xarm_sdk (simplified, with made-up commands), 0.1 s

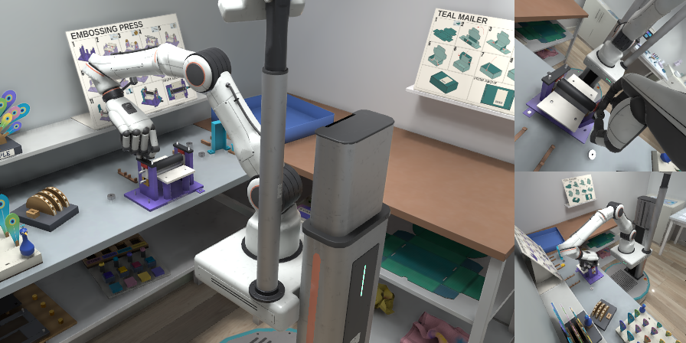R 547 77 136, 1 2 -100, -100 -8 -2, 12, tips 23 43 154, 25 89 155, 9 64 89, -14 60 79, -31 60 72. Base. Camera -752 971 889, 60 -66 -46, -73 -68 2
arm.set_servo_cartesian([547.0, 77.5, 135.9, -179.1, 1.1, -85.2])
arm.set_gripper_position(73)
arm.move_thumb(23.4, 43.4, 153.9)
arm.move_index(25.4, 89.3, 155.2)
arm.move_middle(9.3, 63.5, 89.0)
arm.move_ring(-14.2, 60.4, 79.4)
arm.move_little(-31.2, 59.5, 72.3)
base.move(0.0, 0.0, 0.0)

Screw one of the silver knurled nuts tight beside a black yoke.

arm.set_servo_cartesian([545.8, 76.4, 134.9, -179.6, 0.0, -59.6])
arm.set_gripper_position(71)
arm.move_thumb(23.6, 44.2, 154.0)
arm.move_index(25.3, 89.1, 155.6)
arm.move_middle(9.3, 62.5, 95.0)
arm.move_ring(-14.3, 59.0, 84.2)
arm.move_little(-30.5, 57.5, 76.9)
base.move(0.0, -0.1, 0.0)
